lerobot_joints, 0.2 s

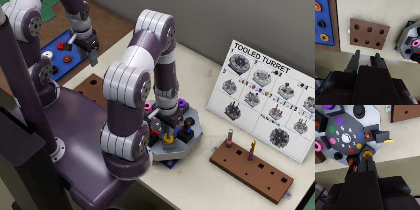R joints -16 16 50 109 -3 5 19, 308 -119 170, -1 -1 -100, 0 -100 1, 9. L joints 17 10 32 118 1 20 -18, 331 273 258, 0 0 -100, 1 -100 0, 45. Torso joints 851. Base. Camera -343 -682 1362, 46 43 -77, 64 -76 -4
{"right_j1.pos": -16.0, "right_j2.pos": 15.5, "right_j3.pos": 50.5, "right_j4.pos": 109.4, "right_j5.pos": -3.3, "right_j6.pos": 5.0, "right_j7.pos": 19.1, "right_grip.pos": 9, "left_j1.pos": 17.4, "left_j2.pos": 10.0, "left_j3.pos": 32.3, "left_j4.pos": 118.3, "left_j5.pos": 0.7, "left_j6.pos": 19.6, "left_j7.pos": -17.7, "left_grip.pos": 48, "t1.pos": 851.4, "forward.pos": 0.0, "left.pos": 0.0, "turn_left.pos": 0.0}

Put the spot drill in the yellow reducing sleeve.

{"right_j1.pos": -15.9, "right_j2.pos": 15.4, "right_j3.pos": 50.3, "right_j4.pos": 109.5, "right_j5.pos": -3.2, "right_j6.pos": 5.3, "right_j7.pos": 18.9, "right_grip.pos": 22, "left_j1.pos": 17.4, "left_j2.pos": 10.0, "left_j3.pos": 32.2, "left_j4.pos": 118.3, "left_j5.pos": 0.6, "left_j6.pos": 19.6, "left_j7.pos": -17.6, "left_grip.pos": 48, "t1.pos": 851.4, "forward.pos": 0.0, "left.pos": 0.1, "turn_left.pos": 0.0}
